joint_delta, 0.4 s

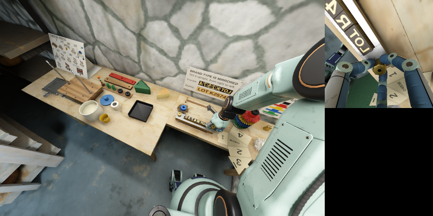R joints 8 24 128 3 22 68, 357 -52 68, -1 0 -100, 21 -98 0, 19, tips 0 -17 145, 19 -1 144, -7 15 144. Torso joints 281. Base. Camera 41 222 717, 53 9 -84, 16 -99 0

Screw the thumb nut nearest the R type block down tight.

R503498501504497526504t501528482i458501473m523465471 B500500500
